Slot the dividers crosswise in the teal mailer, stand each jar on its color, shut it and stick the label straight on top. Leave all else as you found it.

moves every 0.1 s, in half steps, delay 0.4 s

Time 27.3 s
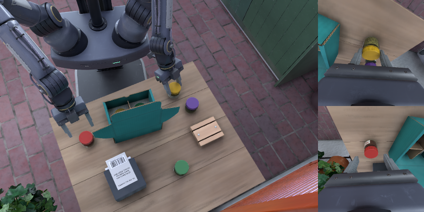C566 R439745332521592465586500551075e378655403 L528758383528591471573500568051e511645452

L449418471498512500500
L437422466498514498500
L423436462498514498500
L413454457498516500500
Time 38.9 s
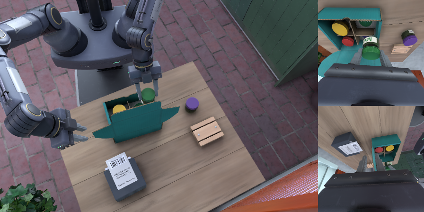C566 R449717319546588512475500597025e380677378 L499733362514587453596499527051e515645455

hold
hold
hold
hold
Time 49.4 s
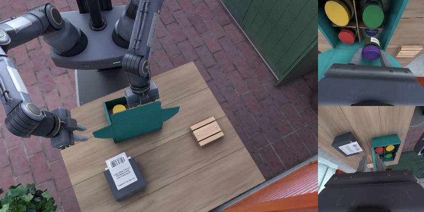C566 R450717319546588512476500597025e380676378 L499742346514591462594499533051e508649435

L498520502498500502510
L500510502500500502505
L502504502500500500500
L500500502
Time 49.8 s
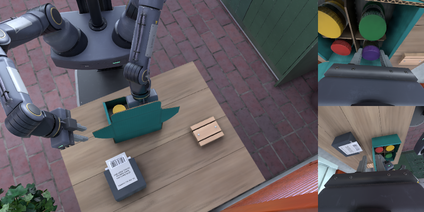C566 R450717319546588512476500597025e380676378 L499755346514591462595499532051e506651428

hold
hold
hold
hold
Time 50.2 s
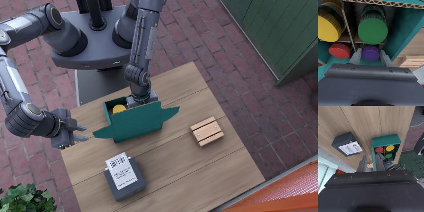C566 R450717319546588512476500597025e380676378 L499757346513591462595500532056e505652426

hold
L500480502
L500462502
L502446502500504500500
L506438504502510500500
L520426509506530502500
L532418517508550502469
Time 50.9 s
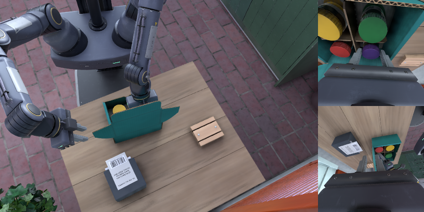C566 R450717319546588512476500597025e380676378 L499754346513591462595500532056e506651427

L537420521510558502500
L537424523510564500500
L537428523508566498500
L539428523506566498500
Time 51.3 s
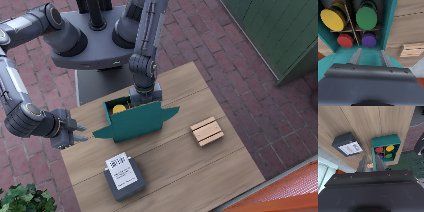C566 R450717319546588512476500597025e380676378 L503738348504593463599500511056e515649439

L540436515506564496500
L540442507506566496500
L540456495506566494500
L542468487504566494500
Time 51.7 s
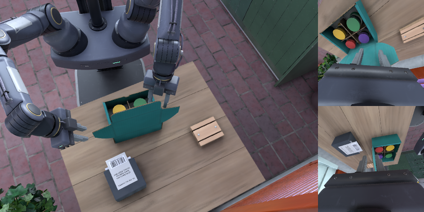C566 R450717319546588512476500597025e380676378 L511722353488595471593501464030e522649446

L543486479504564494500
L537498473502560496500
L527508475500548496500
L517512482500532496500
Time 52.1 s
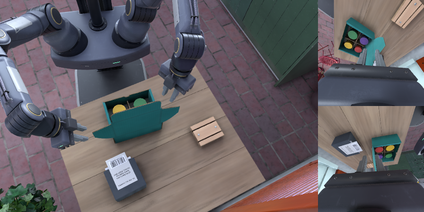C566 R450717319546588512476500597025e380676378 L520711352479596483565501424025e525652440

L508506492500516498500
L502502498
hold
hold
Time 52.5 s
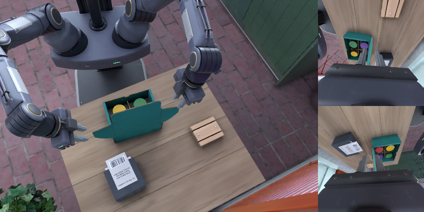C566 R450717319546588512476500597025e380676378 L526712347477597491536500407025e528657431

hold
hold
L498498502
hold
hold
L498498502
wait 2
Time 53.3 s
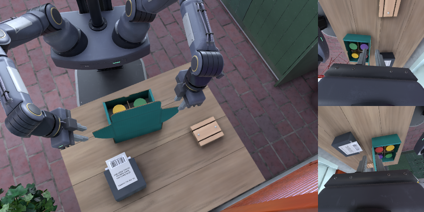C566 R450717319546588512476500597025e380676378 L527713346477597492533500405025e529659428

R506506506500498496500 L496510502
R516516508502496490500 L492524502
R526528513504494484500e484528484 L490536500
R530532513505492482500e485532482 L488544498
R528530513505492482500 L488542498
R526524513504494484500 L490536500
R518518511504496488500 L494526502
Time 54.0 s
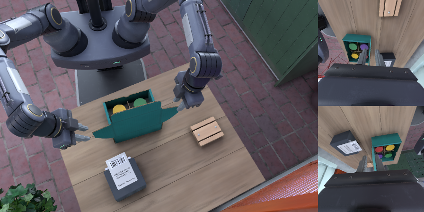C566 R451718320548587513474500597025e379677377 L526715346477597492532500405025e529659428

R512512508502496492475 L496518502500500500475
R508506506 L496510500
R504502502500500498500
hold
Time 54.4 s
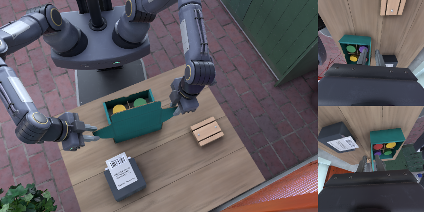C566 R458726323559579519469500595025e376684374 L523725345477597492533500405025e529660427

R498500502
hold
hold
hold
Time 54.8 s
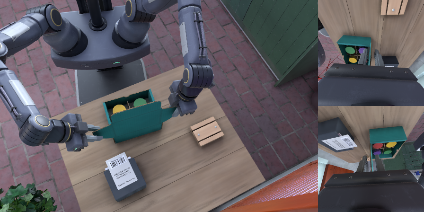C566 R460727323561577521468500595012e376685373 L523727345477597492533500405007e529660427

hold
R496500506494500498500 L498498506492500498500
R496500512486502496500 L496498512486498494500
R491502522478512491500 L491500522478490493500
R489504530474522489500 L489502530470480493500
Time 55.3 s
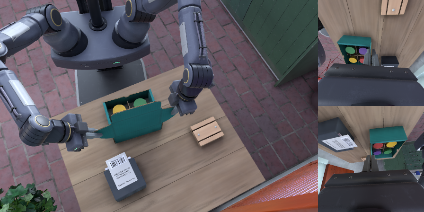C566 R460727323561577521468500595002e376685373 L523727345477597492533500405002e529660427

R489508536472532485500 L485506536466468495500
R489512538475542481500 L483508536468460499500
R493512536483550479500 L481510531472452505500
R497512534493554480500 L481510527480446511500
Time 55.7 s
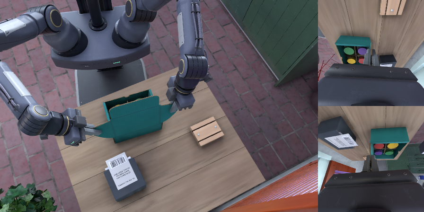C566 R458728327567575504476516596002e365678381 L521728349483595476540484410002e528654439

R503510528500554484500 L481508519486446516500
R505508526506552486500 L482504515491448518500
R507506522508546486500 L482502509493454518500
R507504518506540488500 L482502507496460514500
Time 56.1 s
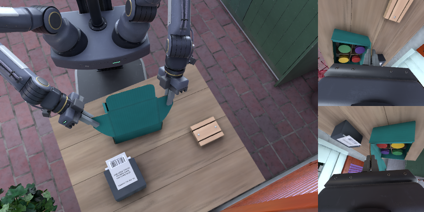C566 R457730335572562470514530594002e356667397 L518730356493588453568470433002e523648455

R510504514506534490500 L484500506496464512500
R510502514506532490500e571468536 L484500506496466512500
R512502514506536488500e567476530 L482500503494462514500
R514504516506544486500e573480528 L478500501494456516500
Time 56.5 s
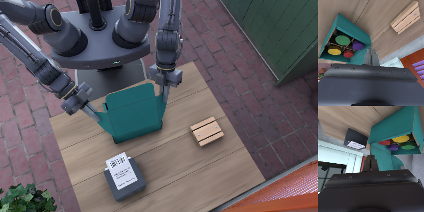C566 R458731339565555447549523584002e370653409 L515732358501585448590476463002e521647459

R516504516506548484500 L476500501493452518500
R518504515506550484500 L476500499493450518500
R520504513504546484500 L476500497492452516500
R516506512498540484500 L478504499488458514500
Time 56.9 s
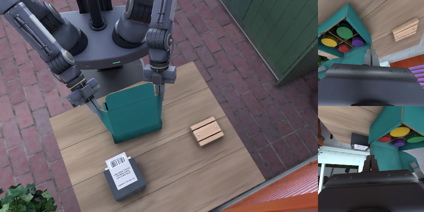C566 R460732342552552432573514567002e385647416 L511732359508584446599485491002e520647459

R512510512492530486500 L484506504484468508500
R508514512484520486500 L488510508480480501500
R502516512478512487500 L492514510476488497500
R500520512474506489500 L494518514474494495500
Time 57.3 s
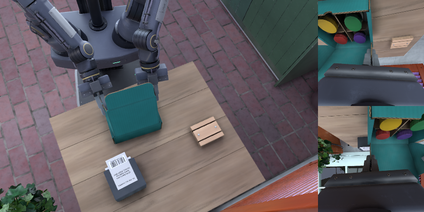C566 R464733344533548419592502539002e400646420 L507733359517582445596497526002e518647455

R498520512474502491500 L496518514474498493500
R498518510474500493500 L498518512478502491500
R498518508476498495500 L498518510480502491500
R498512506482498497500 L498514508484502494500
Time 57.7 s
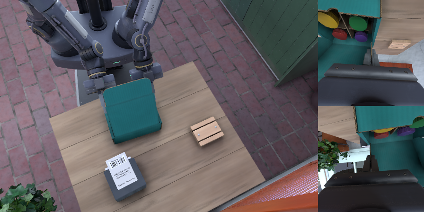C566 R464736347528533410596497529002e411649415 L505736361524570433593501536002e517646455

R500508504488500498500 L496508506490502498514
R500502502494500500500
hold
L496498504
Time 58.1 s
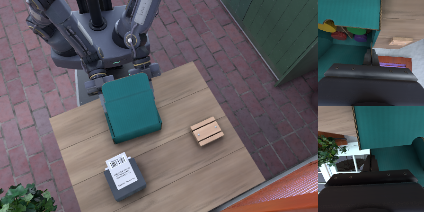C566 R463740349531516406595498531002e423656410 L505740362528557423594501534002e515646450

hold
hold
hold
hold
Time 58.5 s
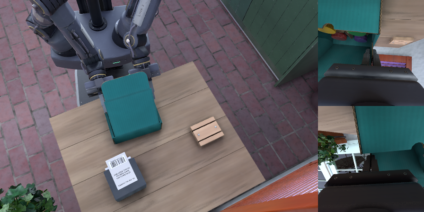C566 R463741349531514406595499532002e424657409 L504741363527556422594501534016e515647449

hold
L496488516
L491478530
L485470540
L485466542500502498500
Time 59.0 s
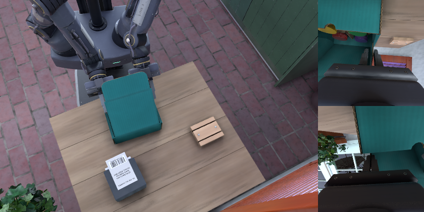C566 R463741349531514406595499532002e424657409 L504740363527556422594501534016e515647449

L485456544506510496500
L487444542514520494540
L487442530516528494540
L491442518518530495540e532528581
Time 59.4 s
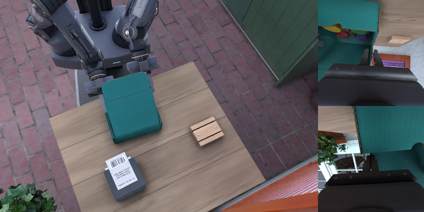C566 R464741349531514406595499532002e424657409 L502735370527556422594501533016e518646460

L494442512518532495540e532528559
L490440506518536495540e529524539
L490438498520540495536e524516515
L488436492520544493500
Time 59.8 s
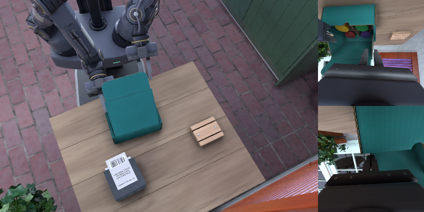C566 R464741349531514406595499532002e424657409 L500725377517563424598495518016e523649478

L483440477520552493500
L477448463518560493500
L475464453514564490500
L477482449508564490500
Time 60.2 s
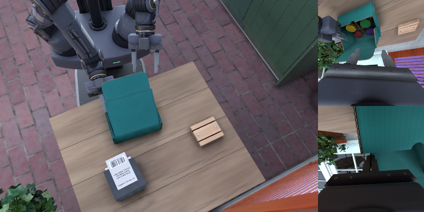C566 R464741349531514406595499532002e424657409 L497709376496574433598491485072e530655486

L479494449504564490500
L479502451502564488500
L481510455500562488500
L483516463500560490500
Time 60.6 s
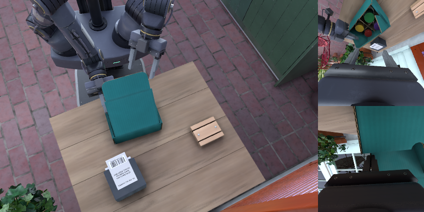C566 R464741349531514406595499531002e425657409 L493701367473582449581490442072e524649473

L485520480498546494500
L486522498498530496500
L487526520498516498500
L487534532
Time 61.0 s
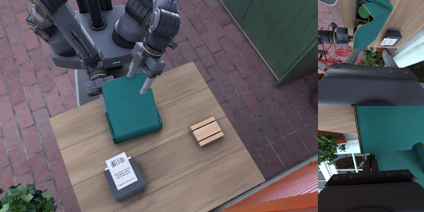C566 R464741349531514406595499532002e425657409 L490703358461585464550486415072e513645459

L489540530
L491546524500500498500
L494554514
L498556504
